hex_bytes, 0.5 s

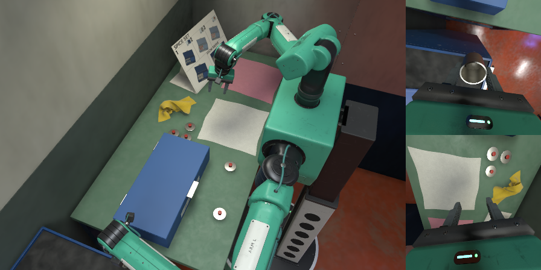R 59 1025 1076, -13 99 5, -99 -14 7, 58. L -249 1087 335, 1 100 0, 93 -1 -37, 55. Base. Camera 2135, -1 78 62, 100 1 0

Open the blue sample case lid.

C5A9739487087BA9877827FC802801800800800904800800800
